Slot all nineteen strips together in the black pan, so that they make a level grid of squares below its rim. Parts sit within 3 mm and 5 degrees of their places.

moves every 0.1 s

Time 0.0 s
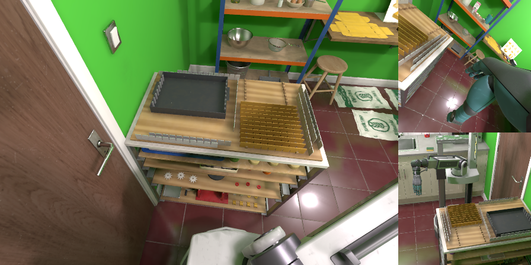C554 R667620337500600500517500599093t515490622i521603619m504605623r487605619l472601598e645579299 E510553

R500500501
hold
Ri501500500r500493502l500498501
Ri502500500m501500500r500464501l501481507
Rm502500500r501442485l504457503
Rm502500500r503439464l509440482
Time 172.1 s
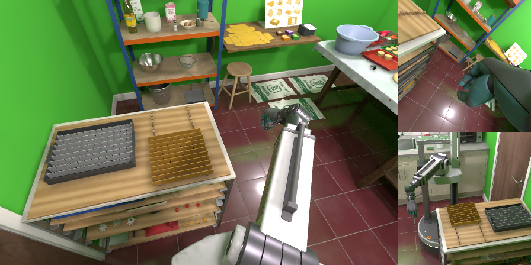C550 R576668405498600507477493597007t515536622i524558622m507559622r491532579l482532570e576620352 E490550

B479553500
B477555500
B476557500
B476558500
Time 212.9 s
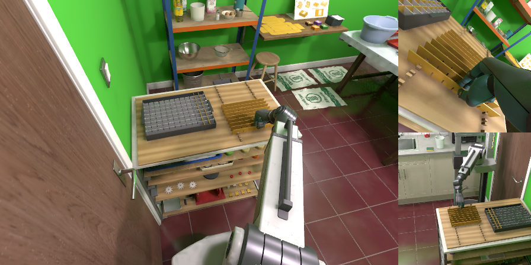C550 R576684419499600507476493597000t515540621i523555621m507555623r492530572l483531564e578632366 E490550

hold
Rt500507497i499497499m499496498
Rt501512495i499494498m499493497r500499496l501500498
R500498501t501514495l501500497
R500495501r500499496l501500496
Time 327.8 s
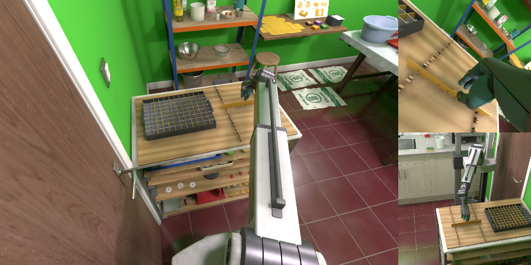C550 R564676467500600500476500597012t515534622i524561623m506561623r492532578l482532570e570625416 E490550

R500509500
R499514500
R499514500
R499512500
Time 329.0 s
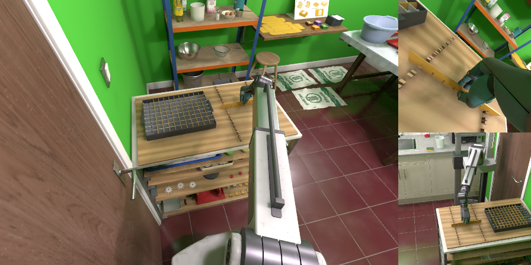C550 R564683466500600500476500597005t515537622i524557622m506557623r492532578l482532570e569632416 E490550

Rt500504500i500495499m500495500
Rt500504500m500495500
Rt500502499i499499500m500499499
Rt501505498i499499500m500499499r500499497l501500498
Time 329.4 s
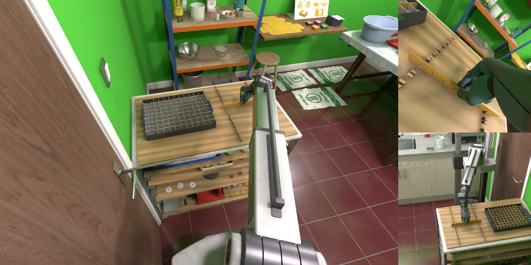C550 R564683466500600500476500597000t515539623i524554621m506554624r492532578l482532570e569632416 E490550

Rr500499496l501499496
Rt501506498i500497499m500496499r500499496
Rr500499496l501499496
Rr500499496
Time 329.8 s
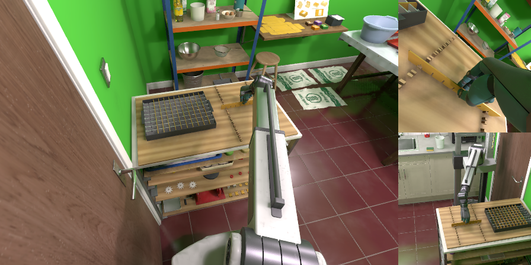C550 R564683466500600500476500597000t515540622i524554621m507554623r492530573l482531565e569632416 E490550

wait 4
R499500500
hold
hold
hold
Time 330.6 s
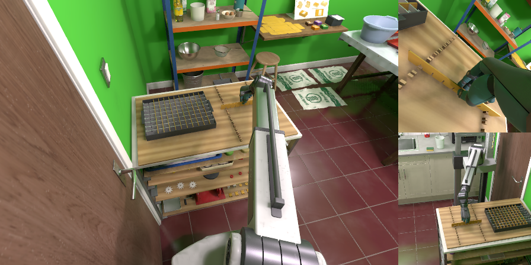C550 R564683466500600500476500597000t515540622i524554621m507554623r492530572l482531564e569632416 E490550

R500496500t501510496i499496498m499495497r500500498l501500499
R500491500t502515494i498493498m499492496r500499496l501500498
R500483501t502517493r500499496l501500497
R500476501m499492496r500499496l501500497
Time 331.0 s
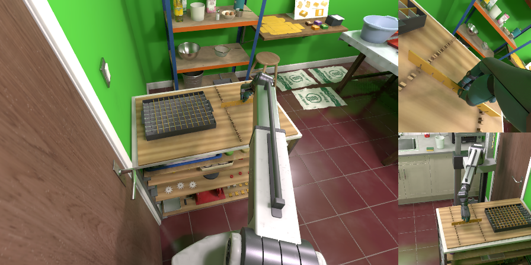C550 R564679466500600500476500597000t515541622i524553621m507553623r492529569l483531561e569629415 E490550

R500474501r500499496l501500497
R500478500r500500496l501500497
R500486500
hold
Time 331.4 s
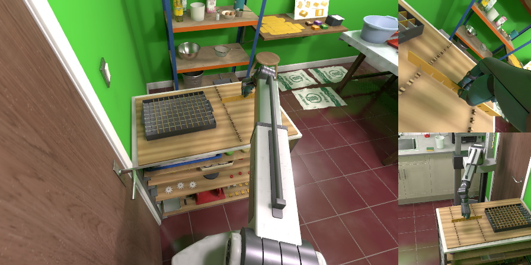C550 R564671466500600500476500597000t515540622i524553621m506553623r492529565l483531558e569621415 E490550

Rr499500497l501500499
hold
R500499501
R496490500500498500500
R489482498500496500500
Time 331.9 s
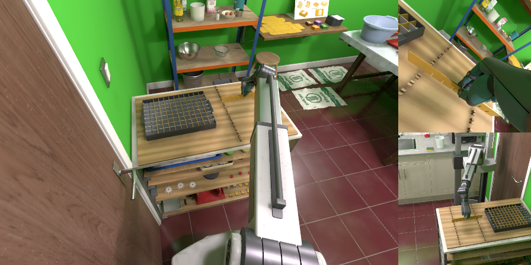C550 R562668466500600500474500597000t515540622i524553621m506553623r492528564l483530557e569620415 E490550

R472483494500491500500
R456491490499485499500
R447497487499481499500
R445499487500481500500
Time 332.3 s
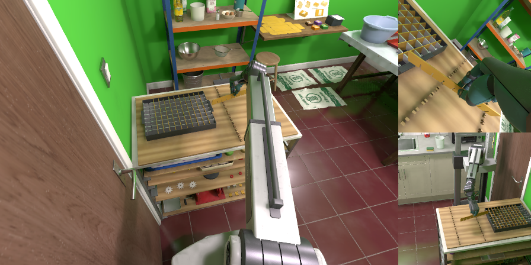C550 R544665461502600500454501589000t515540622i524553621m506553623r492528564l483530557e559615414 E490550

R444500487500481500500
R443501487500480500500
R443500487500480500500
R444500487499481500500
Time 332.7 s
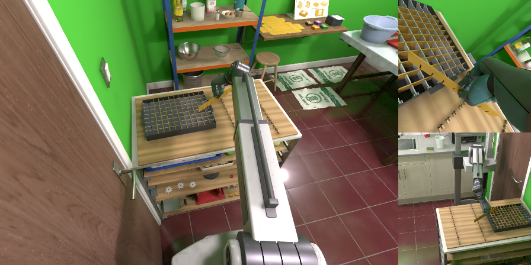C550 R521665456502600501431501573000t515540622i524553621m506553623r492528564l483530557e543615412 E490550

R444500487499481500500
R444500487500481500500
R444500487500480500500
R445500487500480500500
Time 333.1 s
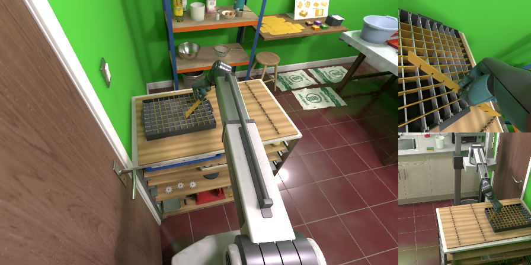C550 R497665450503600501414502551000t515540622i524553621m506553623r492528564l483530557e527615413 E490550

R444500487500481500500
R444500487500481500500
R445499487500481500500
R445499487500481500500
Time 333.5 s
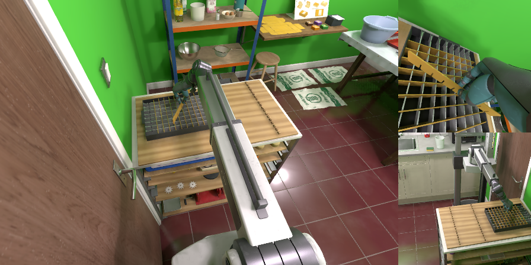C550 R474665444504600503403503525000t515540622i524553621m506553623r492528564l483530557e508615414 E490550

R445500487500481500500
R445500488501481500500
R445500487501481500500
R446500487500481500500
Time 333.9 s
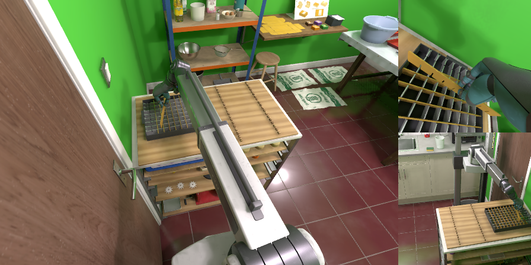C550 R451665438504600505400504497000t515540622i524553621m506553623r492528564l483530557e488615416 E490550

R448500488500481500500
R453502489500483501500
R469507493500489501500
R485512496500495501500
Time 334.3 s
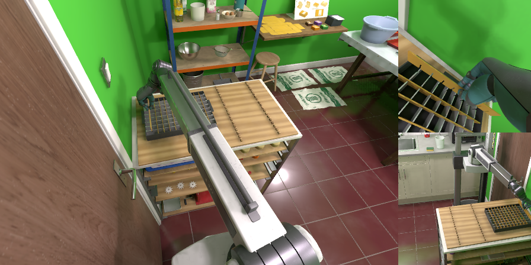C550 R434667434503600506403504477000t515540622i524553621m506553623r492528564l483530557e470616418 E490550

R496509499500498501500
hold
hold
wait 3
R502499501
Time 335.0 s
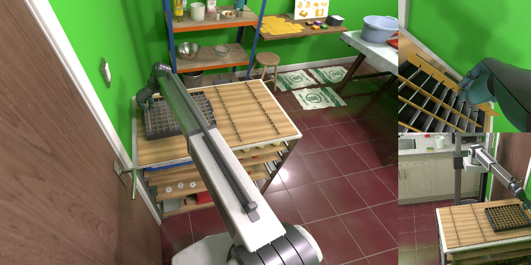C550 R433669433502600506403503476000t515540622i524553621m506553623r492528564l483530557e469618418 E490550

hold
hold
hold
R502501500m499491495
R502503500
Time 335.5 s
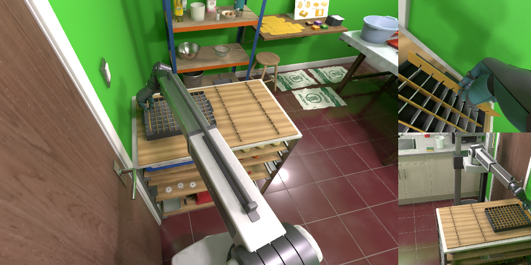C550 R434669433502600506403503476000t515540622i524553621m506553623r492528564l483530557e469618418 E490550

R502505500
R501505501
R501505501
R501505500
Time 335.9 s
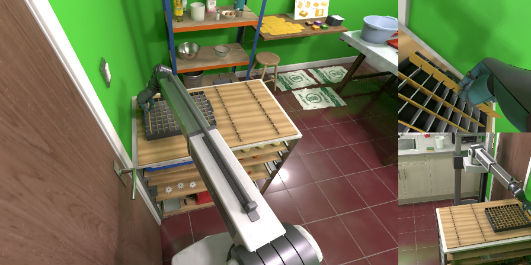C550 R434672434502600506403503476000t515540622i524553621m505553623r492528564l483530557e469620418 E490550

R502504499
R502503499
R501503499
R501502499
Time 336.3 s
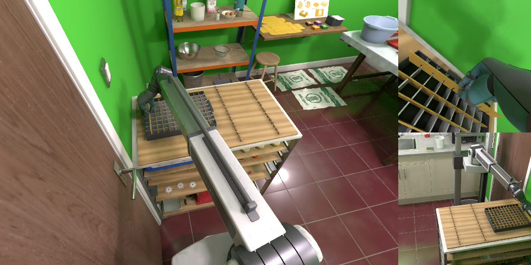C550 R434673433502600506403503476000t515540622i524553621m505553623r492528564l483530557e470622417 E490550

R501502500
R501502501499500500500
R501503501498500500500
R501503501498500500500
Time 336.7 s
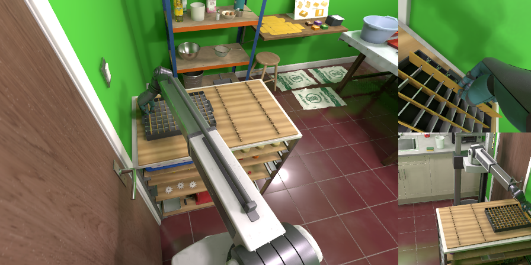C550 R434675433502600504403503476000t515540622i524553621m505553622r492528564l483530557e469623418 E490550

R501504502497500500500
R501505502497500499500
hold
hold
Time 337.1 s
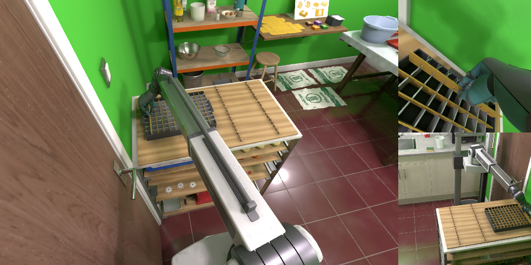C550 R434676433503600502403503476000t515540622i524553621m505553623r492528564l483530557e469625420 E490550

hold
R501499501
R501500501499499500500
R500500501498499500500
R500500501498499500500
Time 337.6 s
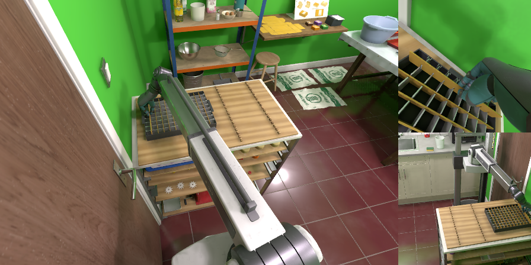C550 R433677434503600500403503475000t515540622i524553621m505553623r492528564l483530557e469625421 E490550

hold
R501499501499499500500
hold
Rt501517493m500492496
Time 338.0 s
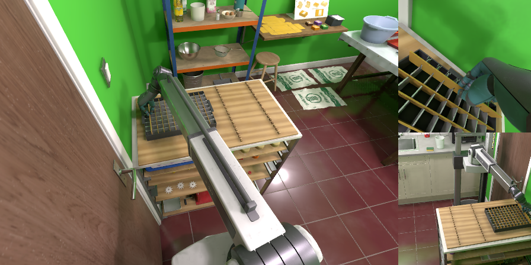C550 R433676434503600499404503474000t514540622i524553621m505553623r492528564l483530557e468625422 E490550

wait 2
R501503500
R501506500
R502507500
R502506500t501513494i499496498m500494497l500501500
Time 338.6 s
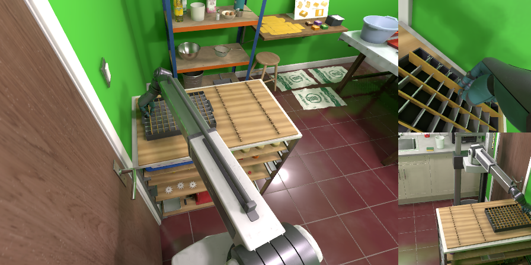C550 R433679434503600499404503474000t514540622i524553621m505553623r492528564l483530557e468627422 E490550

Rt500504498i500499499m500498499r500500499l500501500
R501501500t500499500i500501500m500501500r500500501l500499500
Rr500500501l501499500
Ri500501500m500501500
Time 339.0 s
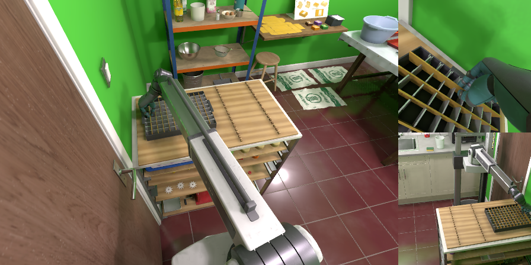C550 R434679433503600499404503474001t514538622i524554621m505554623r492528564l482530556e468628422 E490550

Rt500499500i500501501m500501500r500500499
Rt500498500i500504501m500503500r500500499
Rt500497500
Ri500505502
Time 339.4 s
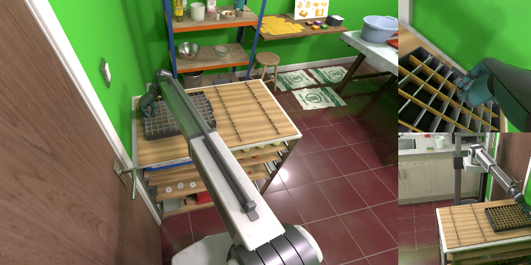C550 R434679433503600499404503474005t514536622i524555621m505557623r492528564l483530556e468628422 E490550

Rt500499500i500505501
Rt500501500i500505501
R501499501t500500499i501505501m500501500
R501490501t501498500i500509502m500503500r500500503l500500505
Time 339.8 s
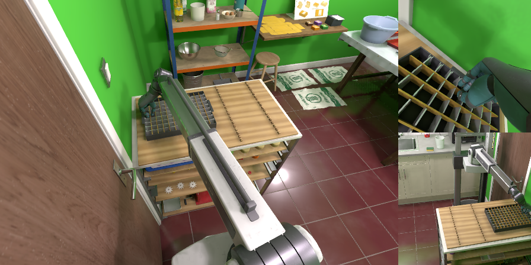C550 R434679434503600499404503474008t514536622i524559622m505558623r492528564l483530556e468627422 E490550

R503479502i500508501r499501509l500501510
R515471506500504501500i500502500m501503500
R529470511500509501500i500498500
R542477516500513500500i500497500r500501503
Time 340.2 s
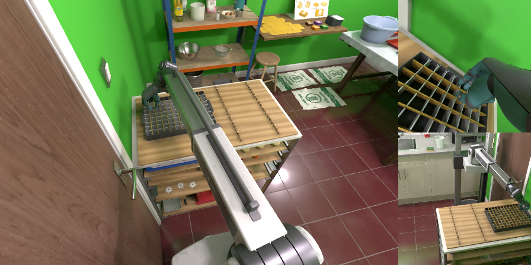C550 R441668437502600499402502482013t515534622i524563623m506561623r492529573l482531565e475619423 E490550

R548485519501515500500i500498500r500501503l500501502
R552491521501516500500r500501503l500501502
R553491521500516500500r500501503l500501502
R554491521500516499500l500501504
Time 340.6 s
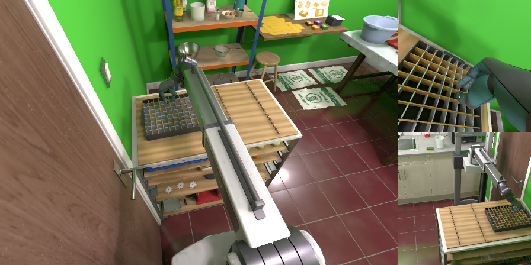C550 R462663445502600498400502505013t515534622i524561623m506561623r492531577l482532568e494614424 E490550

R553491521500516499500
R553491521500516500500
R552491520501516500500
R550491520501515499500
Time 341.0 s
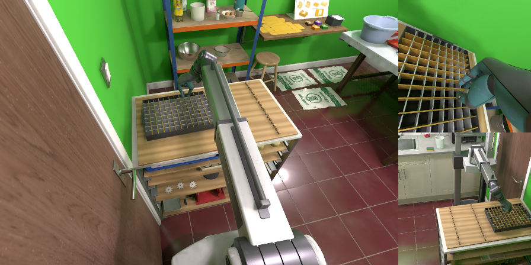C550 R484660454502600498404502528013t515534622i524561623m506561623r492531578l482532570e513611426 E490550

R547492518500514499500
R537494515500511500500
R526495510500508500500
R513497505
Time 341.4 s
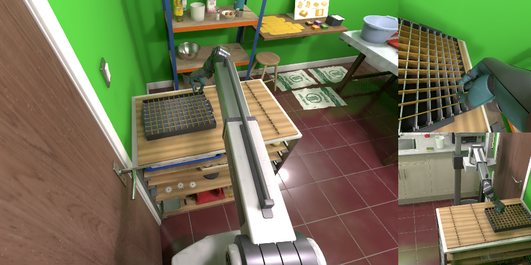C550 R498657460502600498409502542013t515534622i524561623m506561623r492531578l482532570e525609428 E490550

hold
hold
hold
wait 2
R500500500
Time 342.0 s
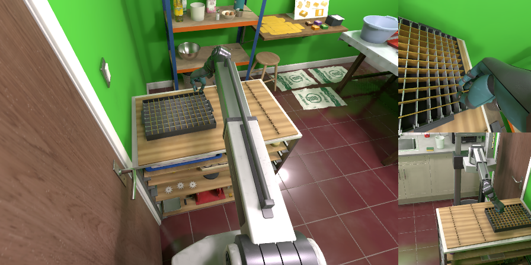C550 R498657460502600498409503542013t515534622i524561623m506561623r492531578l482532570e526608428 E490550

R499501500
hold
hold
hold
R505492502t500497500i500503500m500503500
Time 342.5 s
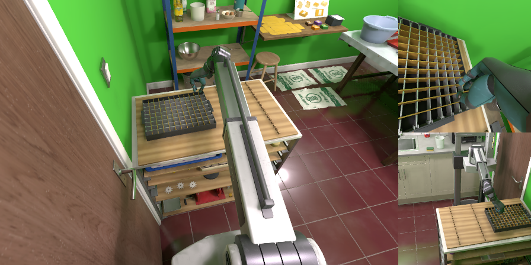C550 R498657460502600498409503542013t515534622i524561623m506561623r492531578l482532570e526609428 E490550

R509484503t500494500i500506500m500507500
R513478503t500492500i500509501m500508500
R514476503i500507500
R515475504i500504500
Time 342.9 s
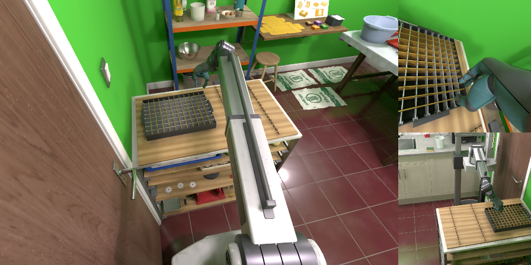C550 R502649461502600498409503542028t515526622i524569624m506569623r492531578l482532570e530602429 E490550

R515475504
R512479503i500500499
R509484502
R505492502
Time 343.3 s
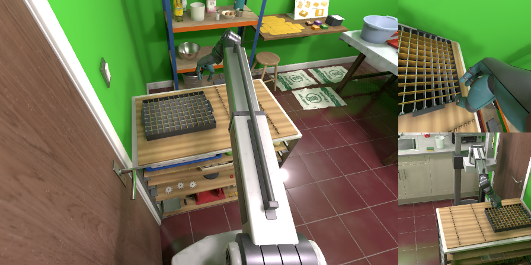C550 R507641462502600498409503542030t515525622i524570623m506570623r492531578l482532570e534594430 E490550

hold
hold
hold
hold
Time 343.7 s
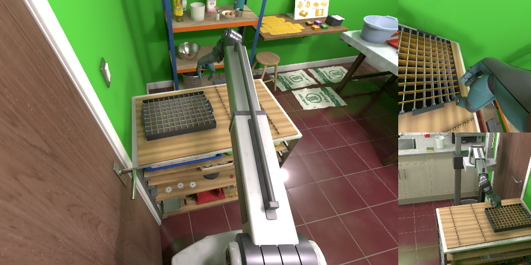C550 R507640462502600498409503542030t515525622i524570623m506570623r492531578l482532570e534593430 E490550

R501500500
hold
hold
hold
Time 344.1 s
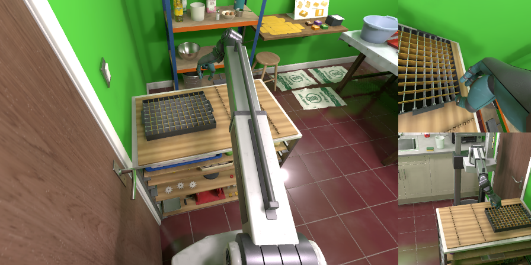C550 R507640462502600498409503542030t515525622i524570623m506570623r492531578l482532570e534593430 E490550

done
